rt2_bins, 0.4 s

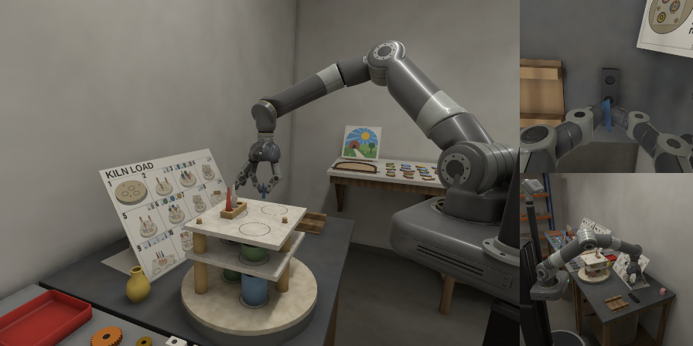R 658 129 128, 1 0 -100, 87 50 1, 3, tips 0 -14 176, 30 101 174, 0 12 178, -30 100 174. Base. Camera -150 767 441, 77 -59 -24, -60 -80 2

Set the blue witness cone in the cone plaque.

0 80 178 182 128 126 128 255 128 128 128 128 127 129 128 128 128 128 124 130 128 128 128
